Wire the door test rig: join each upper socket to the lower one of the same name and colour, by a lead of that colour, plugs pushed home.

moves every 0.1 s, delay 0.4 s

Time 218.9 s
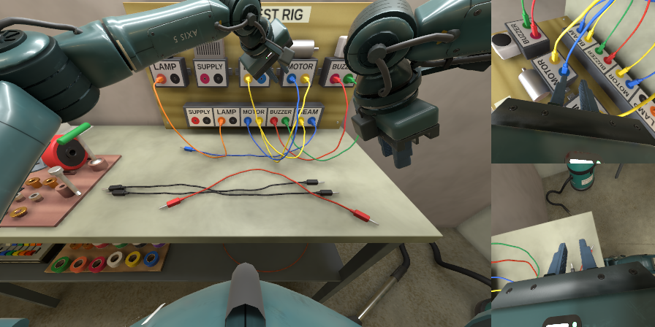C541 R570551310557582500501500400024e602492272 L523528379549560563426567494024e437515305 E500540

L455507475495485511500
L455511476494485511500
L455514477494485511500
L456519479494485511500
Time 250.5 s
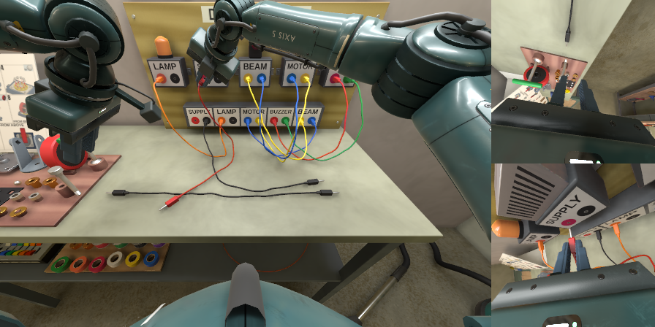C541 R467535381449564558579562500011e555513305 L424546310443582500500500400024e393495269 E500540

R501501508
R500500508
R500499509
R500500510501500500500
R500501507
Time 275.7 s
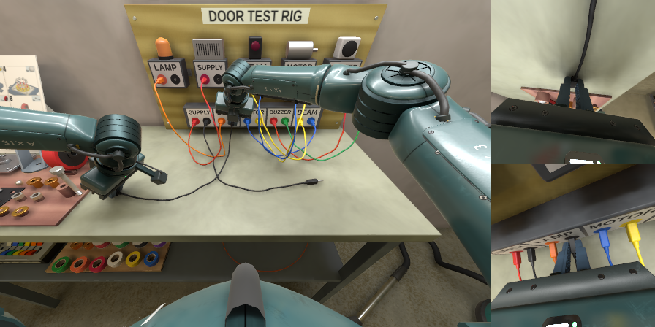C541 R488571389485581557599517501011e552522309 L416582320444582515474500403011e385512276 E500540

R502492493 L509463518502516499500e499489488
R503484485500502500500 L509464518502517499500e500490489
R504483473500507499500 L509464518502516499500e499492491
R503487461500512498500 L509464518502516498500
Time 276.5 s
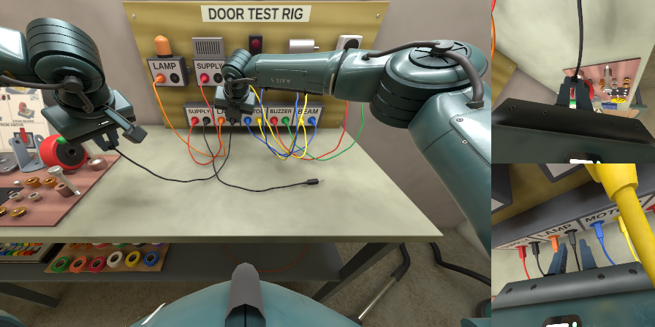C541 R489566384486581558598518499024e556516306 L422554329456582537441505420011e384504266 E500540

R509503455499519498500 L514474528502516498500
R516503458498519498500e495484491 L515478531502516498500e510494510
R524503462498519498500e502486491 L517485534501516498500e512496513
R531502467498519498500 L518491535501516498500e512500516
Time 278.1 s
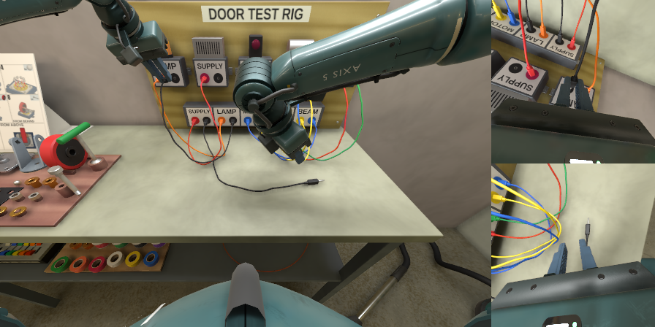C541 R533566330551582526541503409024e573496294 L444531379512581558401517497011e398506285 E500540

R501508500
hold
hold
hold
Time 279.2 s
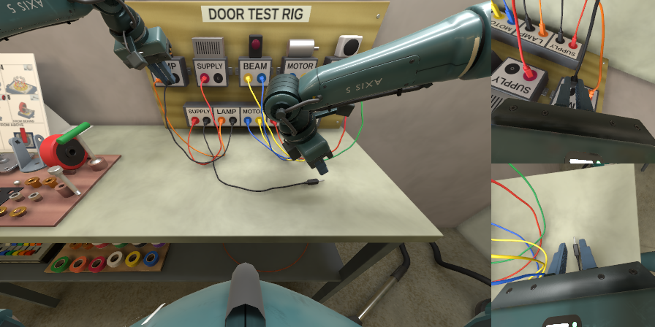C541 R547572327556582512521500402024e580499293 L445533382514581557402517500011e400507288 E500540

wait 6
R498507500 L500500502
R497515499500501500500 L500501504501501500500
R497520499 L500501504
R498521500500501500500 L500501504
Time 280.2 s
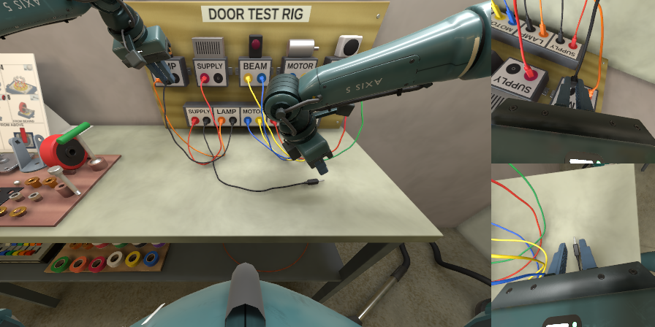C541 R546572327556582512521500402024e580499293 L445532381514581557402517499011e400507287 E500540

R499518500500501500500 L501500504
R499515500 L500500506
R500511500500501500500 L500501509
R500507500 L500501510
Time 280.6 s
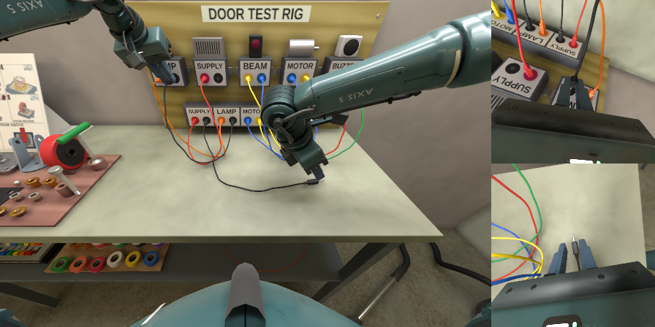C541 R546577327556582512520500402024e579501296 L445533383514580558402517500011e400508288 E500540

L500501508
R500502501
hold
hold
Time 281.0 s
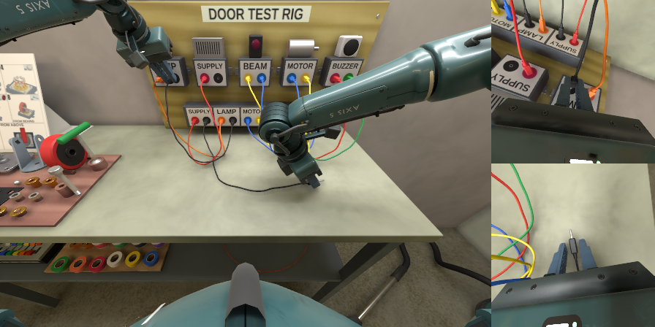C541 R545584327556582511519500402024e578505298 L445533385514580558402517500011e402508289 E500540

R500502501500500500476 L500501507502500500500
L500502511
L500502513503499500500
L500503516504499500500
L500503517503500500500
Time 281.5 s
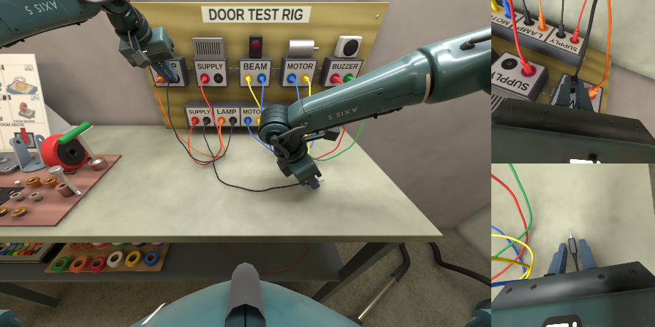C541 R545585327556582511518500402024e577505299 L445533387514580558402517500011e403508291 E500540

L500503516
L500504517
L500504518
L500504518505499499500
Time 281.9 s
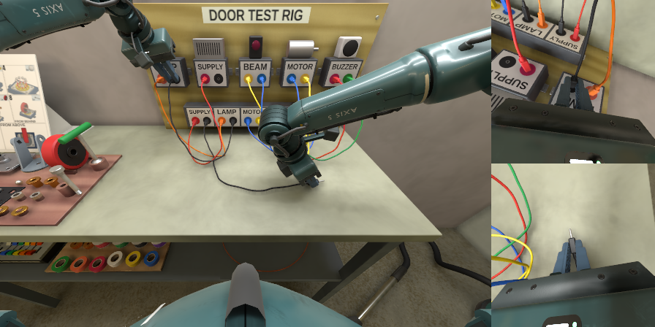C541 R545585327557582511518500402011e577505299 L445533389514580559401517500011e405509292 E500540

hold
hold
hold
hold
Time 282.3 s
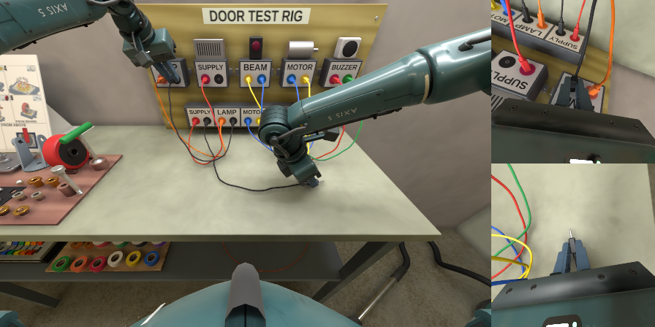C540 R545585328556582511518501402011e577506300 L445533390514581557401517501011e406509294 E500540

R500503504
R500504505
R500505506
hold
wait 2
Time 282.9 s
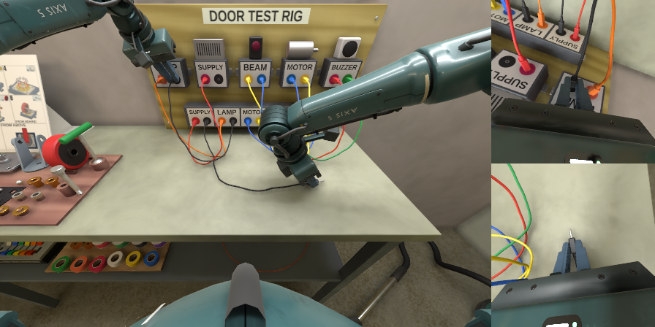C540 R545585328556582511518501402011e577506300 L445533390515580558401517501011e406509294 E500540

R498494503500498500500 L500502509503499500500
R494483501501496501500 L500500502501499500513
R481474495503491501500 L500500500500499500500
R468471489505486501500
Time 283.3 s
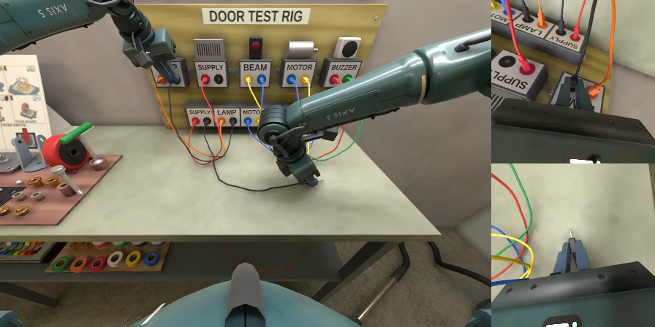C540 R545585328557582511518500402011e577506300 L445533390515580558402517501011e406509294 E500540

R459474486506483501500e479479492
R456477488506482502500e477481492 L499498499
R458476498505482503500e481485493 L499494496
R461472508505482504500 L498488491
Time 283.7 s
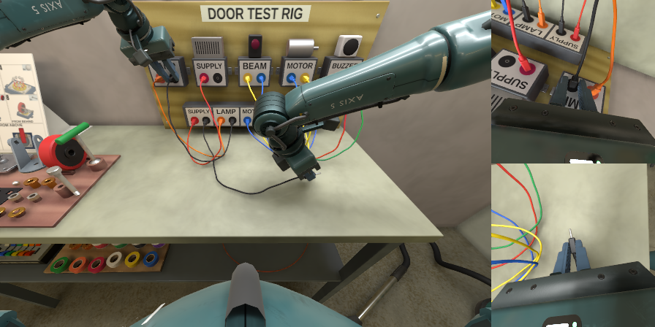C541 R541578327555582517525503403011e576502296 L445533388514581557401517500020e405509292 E500540

R465468516506482505500 L497484482
R468466522506482504500 L495483473500499501500
R472465527505482504500 L495486466500498503500
R475466529505482505500 L496491462500497503500e482489476
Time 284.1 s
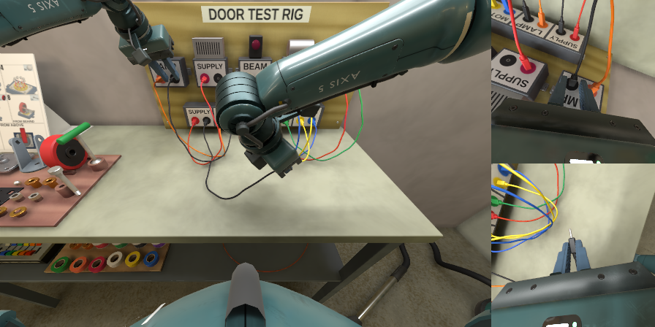C541 R521565323543581540553513416011e567494293 L445531387514580558401517500024e404508291 E500540

R476466531504482506500 L497495460499497503500
R476467531504482506500 L496496459499497503500
R475470534504482506500 L496498460499497503500
R475474536504482506500 L496499459499497504500
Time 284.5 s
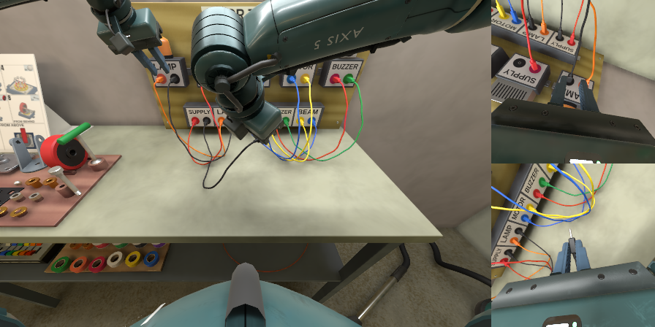C541 R507551333525580555572523434011e566491291 L443525375511580559401515498024e398505284 E500540

R475478538503482506500 L497498459499497504500
R474483539503481507500e495513511 L497498460499497503500e488497479
R474492541502482507500 L496498460499497503500e489497479
R476499541502483506500 L496498460499497503500e490499481
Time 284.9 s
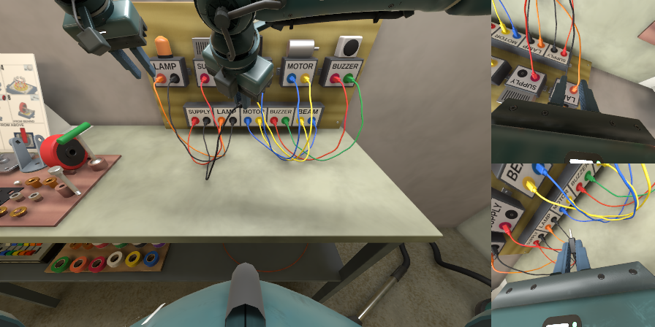C541 R496536348501577563584534457011e568492292 L441523357504581558401510493024e390502274 E500540

R480505537501485506500 L497499464499498503500e492500484
R484508532501487505500 L497499467499498503500
R488510526501490504500 L497499473499498502500
R491510520500493503500 L498499479499498502500
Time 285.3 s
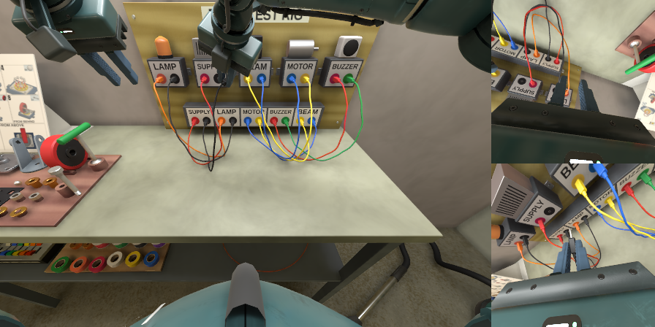C541 R487530363480574564588542479011e566498297 L439523341498581558401505489024e385502265 E500540

R495508514500496502500 L499500485
R497505509 L500499490
R498502505 L500500495
L499500498
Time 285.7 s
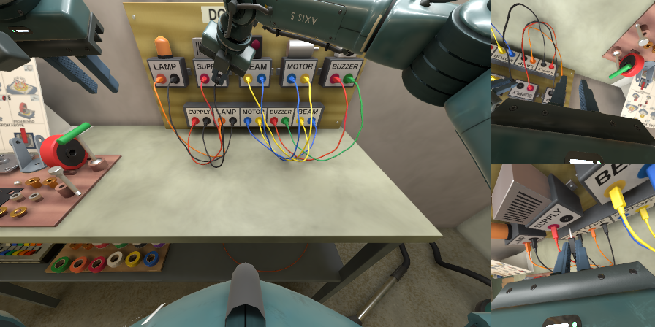C541 R479534378461571558587549498011e561508303 L438522326492581558401501485024e381502258 E500540

hold
hold
hold
hold
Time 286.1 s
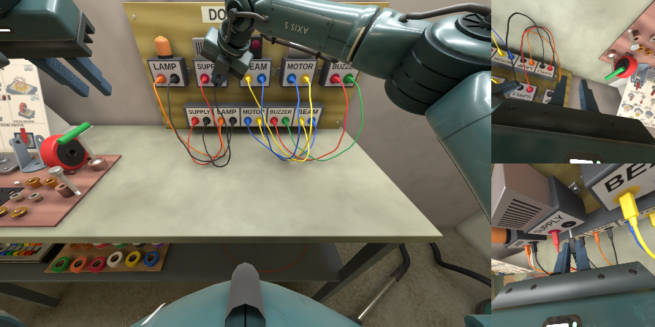C541 R478536382459571558587550500011e558512304 L438522322491582557401500485024e380503257 E500540

hold
hold
R500500499
R500499498
R500498497
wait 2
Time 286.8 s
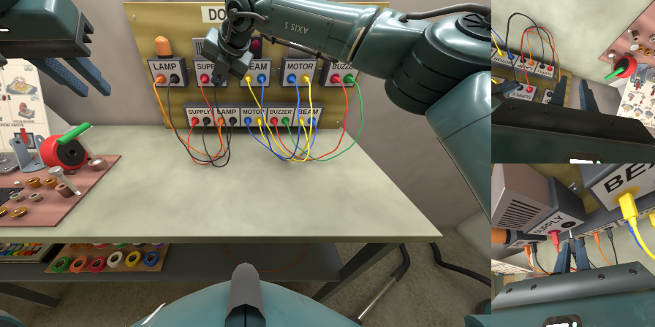C541 R478536382459571558587550500011e558512304 L438522322491582557401500485024e380503256 E500540

R499500500
hold
hold
R501500503500499500500
R501501507
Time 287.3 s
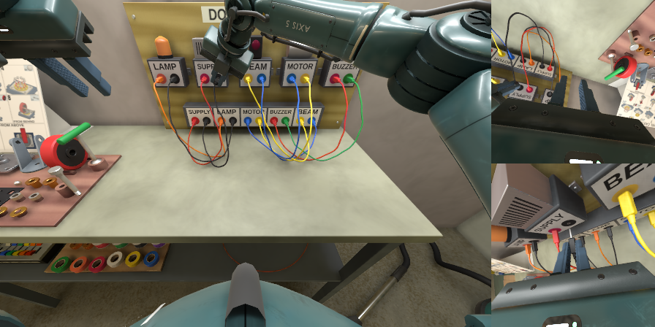C541 R478535381459571558587550500011e559511304 L438522322491582557401500485024e380503256 E500540

R500501508500499500500
R499500507
R499500508
R500500511
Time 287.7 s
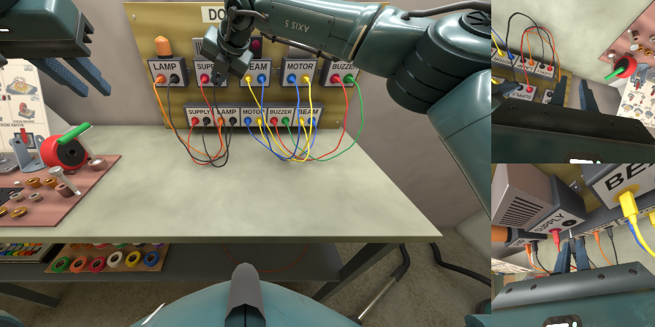C541 R478535381459571558587550500011e558511304 L438522322491582557401500485024e380503256 E500540

R500501508
hold
hold
hold
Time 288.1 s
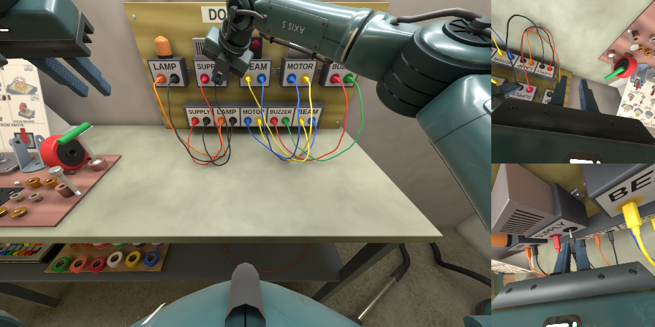C541 R478535385459571557587550501011e555513305 L438522322491582557401500485024e380503256 E500540

hold
hold
hold
hold
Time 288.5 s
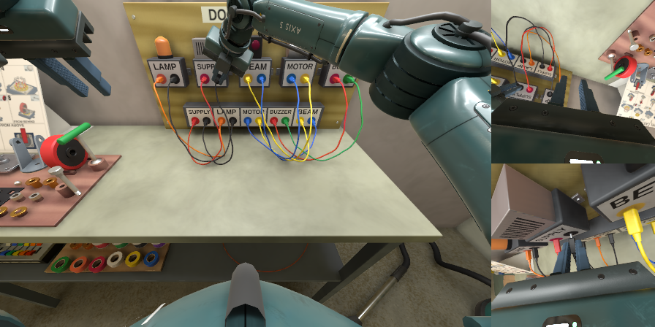C541 R478535387458571557587550501011e554513305 L438522322491582557401500485024e380503257 E500540

R499501506501501500500
R499501510502501500500
R499502513503501500500
R499502516504501501500
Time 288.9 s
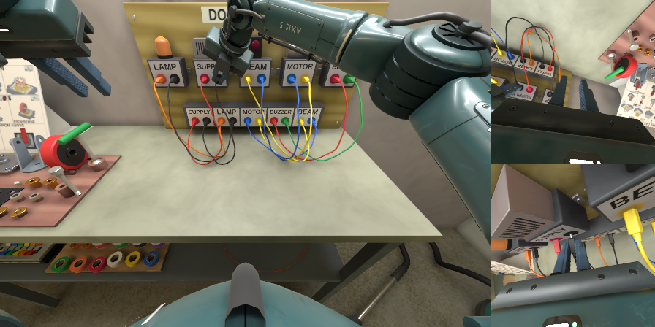C541 R478535387459571557587550501011e554513305 L438522322491582557401500485024e380503257 E500540

R499502517503500501500
R498502515501499501500
R498503516502500501500
R498503516504501501500
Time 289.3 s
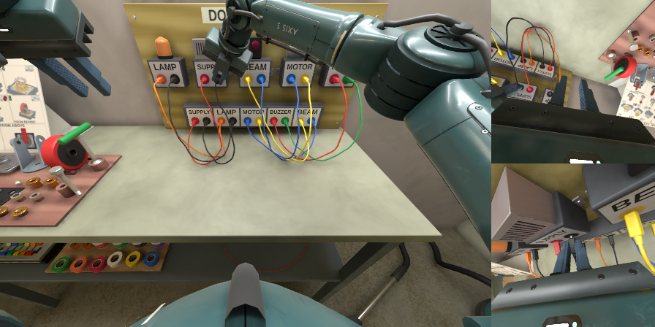C541 R478536388459571558587549500011e552514306 L438522322491582557401500485024e380503257 E500540

R498503517505502501500
hold
hold
R499501509503500502500
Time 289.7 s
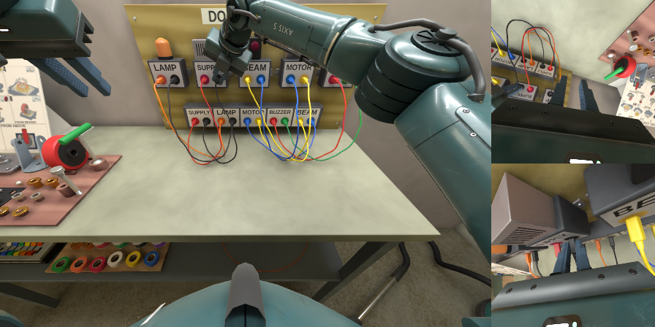C540 R478536390459572557587549501011e549515306 L438522322491581557401500485024e380503257 E500540

R500500502501500501513
R500500501500500501500
hold
hold
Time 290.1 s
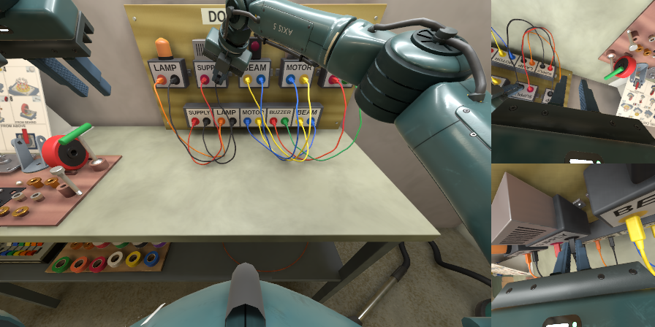C540 R478536390460572557587549500011e549515306 L438522322491581557401500485024e380503258 E500540

hold
R500499500
R501498499
R504493494
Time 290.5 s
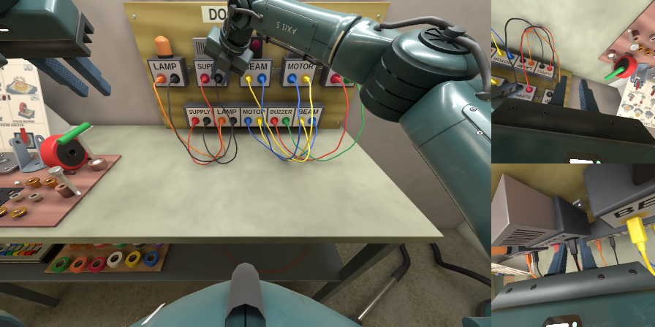C541 R478536389459572556587550500024e551514305 L438522322491582557401500485024e380503256 E500540

R509487488500500499500
R518484478500501497500
R525484470500502494500
R530488465500502492500 L501500500
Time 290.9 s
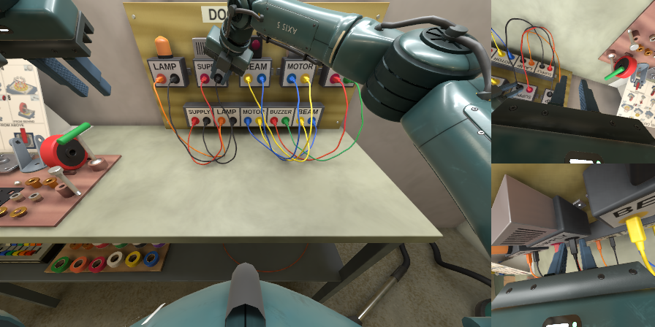C541 R478535389458571557587550501024e552514305 L438522322491582557401500485024e380503256 E500540

R531492462499503491500
R531495462499503491500
R531496462499503490500
R532497462499503490500e526483480
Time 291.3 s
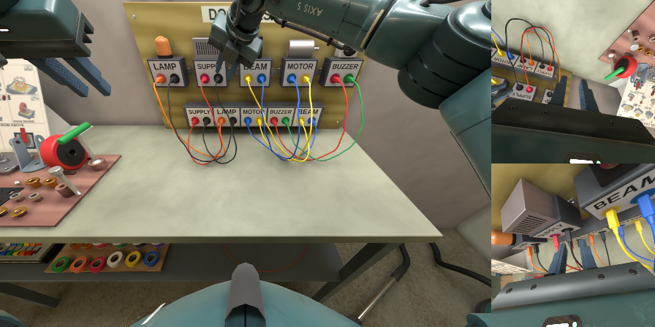C541 R485529380463572558589546500024e562508303 L438522322491582557401500485024e380503256 E500540

R532497461499503490500
R532497461498503490500
R532497461498503490500
R531497462498503490500
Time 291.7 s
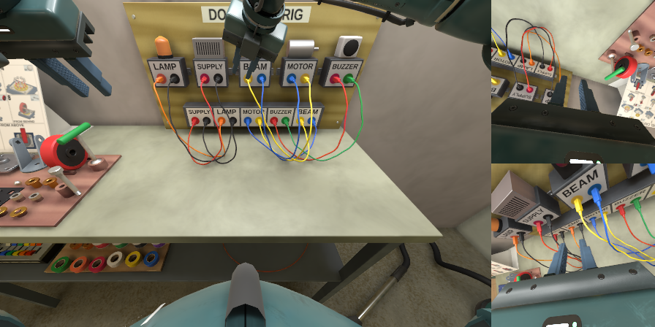C541 R497526366473576559593536496024e576501296 L438522322491582557401500485024e380503256 E500540

R531497462498503490500
R530497463498503491500
R529497464498503491500e517492479
R525497469498502492500
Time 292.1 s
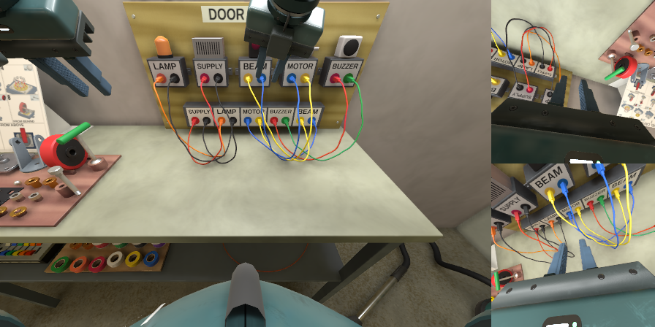C541 R511524349487580559597522492024e587495287 L438522322491582557401500485024e380503256 E500540

R520498476498502494500
R514499483499501496500
R509499489
R505499494
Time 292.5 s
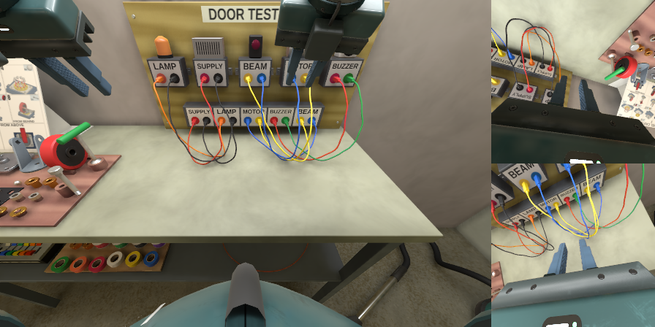C541 R526523331502581558599507487024e595492278 L438522322491582557401500485024e380503256 E500540

hold
hold
hold
hold
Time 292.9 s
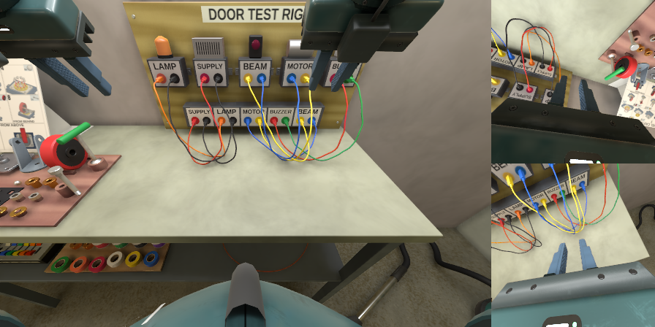C541 R532522323508582557599500486024e599491274 L438522322491582557401500485024e380503256 E500540

hold
hold
hold
hold
